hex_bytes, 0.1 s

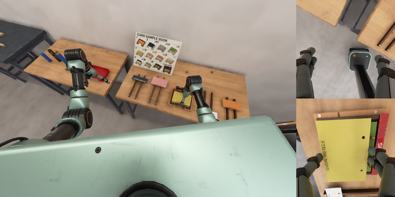R 282 738 366, 0 100 0, 32 0 95, 97, tips 0 -59 145, 12 56 147, -12 55 146. L -364 588 410, 0 100 0, 99 0 12, 126, tips 0 75 145, 12 -74 147, -12 -74 147. Base. Camera 1660, 0 90 44, 100 0 0

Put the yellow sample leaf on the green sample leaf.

7F08498018037FF7E35908008237FC8007F07F98007CF800800800800800800800000800800800800800800800800800800800800
